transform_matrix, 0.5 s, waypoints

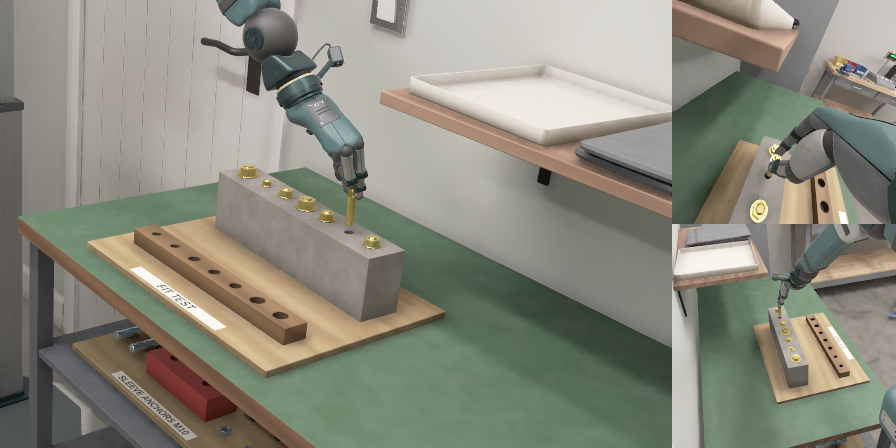R 795 181 176, 10 36 -93, 97 -26 0, 3, tips 15 33 124, 17 56 125, 7 45 63. Base. Camera 1711 -802 657, -64 67 -37, 69 72 11
matrix: 0.239 0.966 0.096 0.795 0.896 -0.257 0.361 0.181 0.374 0.000 -0.928 0.176; gripper: 0.003; thumb: 0.015 0.033 0.124; index: 0.017 0.056 0.125; middle: 0.007 0.045 0.063
base: 0.000 0.000 0.000

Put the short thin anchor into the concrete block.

matrix: 0.236 0.966 0.104 0.795 0.895 -0.258 0.365 0.181 0.379 0.007 -0.925 0.164; gripper: 0.000; thumb: 0.016 0.045 0.120; index: 0.018 0.046 0.122
